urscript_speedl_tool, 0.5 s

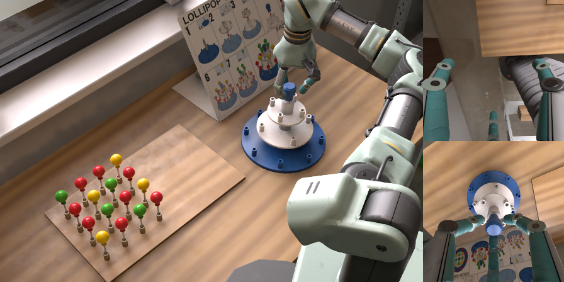R 182 938 1016, 0 100 0, -99 0 16, 42, tips 0 -29 147, 25 15 147, -25 14 146. L -259 784 261, 0 100 0, 31 0 95, 142, tips 0 82 147, 71 -41 147, -71 -41 147. Base. Camera 1887, 0 74 67, 100 0 0

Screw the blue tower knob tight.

speedl(in_tool([0.000, -0.001, 0.000, 0.00, 0.01, -1.96]), a=5) # right
rq_move(181) # right
set_thumb([0.000, 0.000, 0.000]) # right
set_index([0.000, 0.000, 0.000]) # right
set_middle([0.000, 0.000, 0.000]) # right
speedl(in_tool([0.000, 0.000, 0.000, 0.00, 0.00, 0.00]), a=5) # left
rq_move(0) # left
set_thumb([0.000, 0.000, 0.000]) # left
set_index([0.000, 0.000, 0.000]) # left
set_middle([0.000, 0.000, 0.000]) # left
set_base([0.000, 0.000, 0.000])
